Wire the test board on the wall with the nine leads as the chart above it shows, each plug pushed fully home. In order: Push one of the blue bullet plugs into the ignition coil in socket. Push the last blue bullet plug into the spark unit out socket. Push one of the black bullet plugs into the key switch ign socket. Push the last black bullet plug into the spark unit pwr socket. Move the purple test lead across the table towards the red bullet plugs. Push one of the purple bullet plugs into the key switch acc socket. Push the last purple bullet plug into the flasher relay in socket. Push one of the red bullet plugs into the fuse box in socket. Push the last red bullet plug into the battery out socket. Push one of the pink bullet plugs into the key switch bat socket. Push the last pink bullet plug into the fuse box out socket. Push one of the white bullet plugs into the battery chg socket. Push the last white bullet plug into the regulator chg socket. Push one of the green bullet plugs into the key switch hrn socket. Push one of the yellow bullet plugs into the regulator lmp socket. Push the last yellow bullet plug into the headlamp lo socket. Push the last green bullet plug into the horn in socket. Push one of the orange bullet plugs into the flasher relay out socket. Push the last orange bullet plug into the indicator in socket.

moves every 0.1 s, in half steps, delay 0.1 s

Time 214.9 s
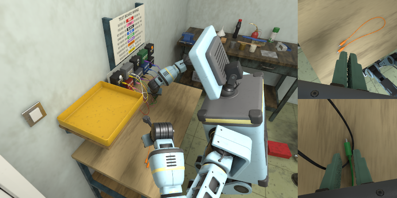C542 R515740523510585552598500481021e575657516 L503682367482590540592500539003e527659274

R503522512
R502516511
hold
R501502502
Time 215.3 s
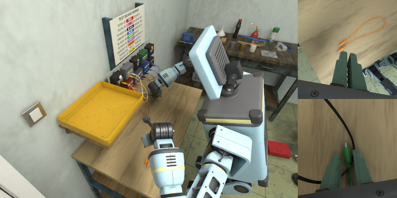C542 R516745526511585552598500480021e575660516 L503682367483590540592500539003e527659274

hold
hold
R498502501500508500500
R498504501500516500479
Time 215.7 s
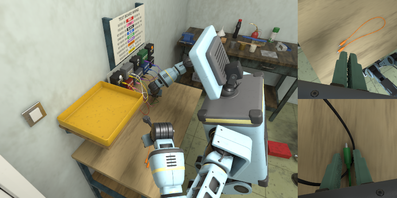C542 R516746526511585552598500479021e575661516 L503682367482590540592500539003e527659274

R499504498500512500500
R500500500
hold
R503496501
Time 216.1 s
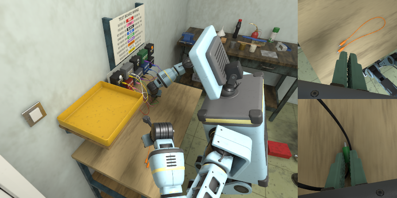C542 R516746526515585551596500473010e574662515 L503682367482590540592500539003e527659274

R515478493
R529456486
R548428474
R562406468e551428532
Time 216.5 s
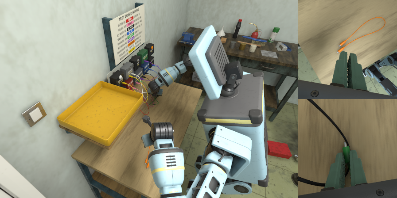C542 R519741524514584552596500473010e576658517 L503682367483590540592500539003e527659274

R570396465e552424526
R568396466e557432526
R556390472499492498500e556436517
R537386479501478497500e554436511
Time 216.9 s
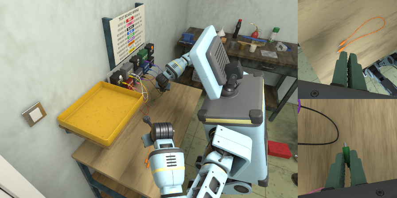C542 R534718517513585552597501474010e591640524 L503682367483590541592500539003e527659274

R498392494503458498500e545444504
R459404507504440500500e536456501
R434424516507430500500e530472502
R425436519507426503500e528486506
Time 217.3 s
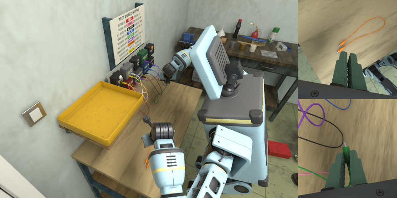C542 R533698516499584555600500502010e598632525 L503682367482590541592500539003e527659274

R424444518507424503500e527494509
R425446512507424503500e528496511
R423450509505424504500e526502512
R420450508505426504500e518506510
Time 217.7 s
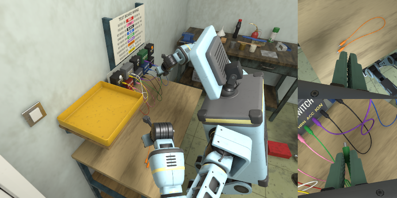C542 R517686519468581549584500554010e603630526 L503682367482590540592500539003e527659274

R418458512505432504500e502512506
R417468515503444505500e486512500
R427488520502466503500
R445506521
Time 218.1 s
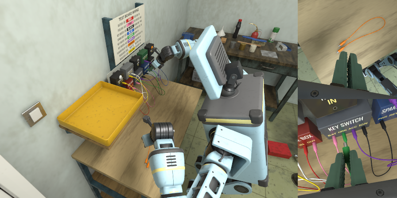C542 R500676522446579530549500587010e604631527 L503682367482590540592500539003e527659274

R470510512
R490504504
hold
hold
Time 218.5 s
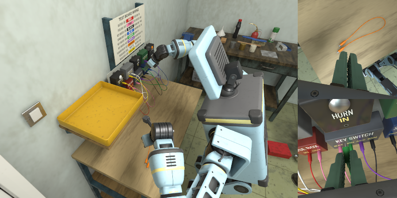C542 R492677525444578527544500590010e599633526 L503682367482590540592500539003e527659274

R500502500
hold
R500502500
R500502500
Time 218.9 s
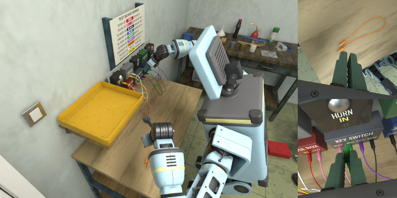C542 R492677525444579527544500590010e599633526 L503682367483590540592500539003e527659274

hold
hold
hold
R490498511499498498500
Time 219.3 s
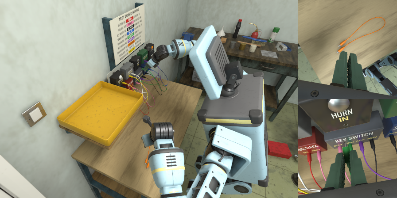C542 R492678525445579527544500590010e599633526 L503682367482590540592500539003e527659274

R481498522497498495500
R477498524
R477498517
R481500512
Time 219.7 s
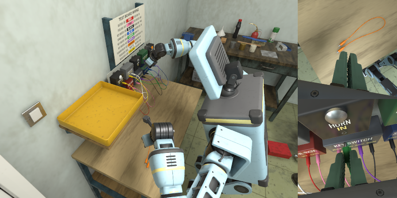C542 R489677529446580526543500590010e595635524 L503682367483590540592500539003e527659274

R484500508
R484498508
R484500508501500502500
R482500509502500503500
